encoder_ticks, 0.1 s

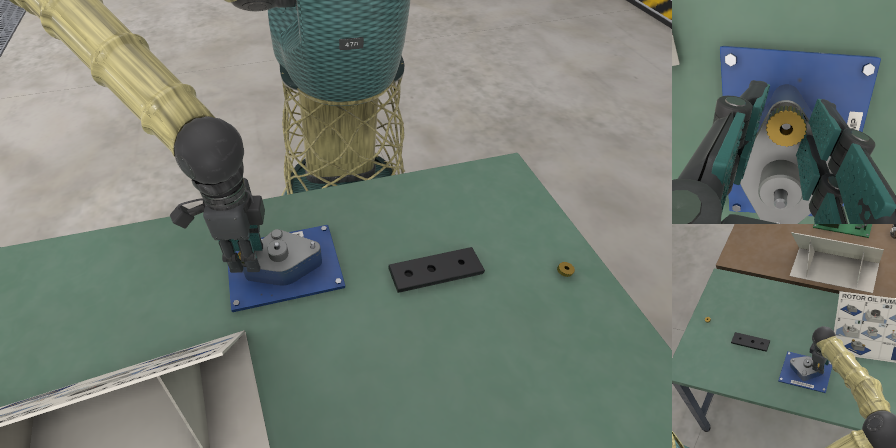R joints 129 41 40 104 114 63 141, 745 -259 83, 1 1 -100, -99 10 -1, 34. Torso joints 531. Camera 1170 -133 664, -63 5 -78, 11 99 -2
3511,2513,2503,3232,3350,2765,3649,34,531

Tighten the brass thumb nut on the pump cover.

3512,2513,2507,3233,3343,2771,3609,34,531
